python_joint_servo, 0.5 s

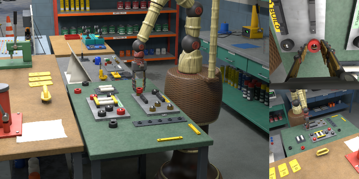R joints -5 -3 42 115 0 26 98, 408 32 61, -1 0 -100, 100 -5 -1, 46. Torso joints 248. Base. Camera 1176 2330 832, -29 -91 -31, -95 31 0
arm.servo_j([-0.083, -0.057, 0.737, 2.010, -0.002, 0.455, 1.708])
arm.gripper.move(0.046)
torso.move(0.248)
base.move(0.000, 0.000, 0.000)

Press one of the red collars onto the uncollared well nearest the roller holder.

arm.servo_j([-0.082, -0.046, 0.746, 2.006, -0.002, 0.441, 1.707])
arm.gripper.move(0.038)
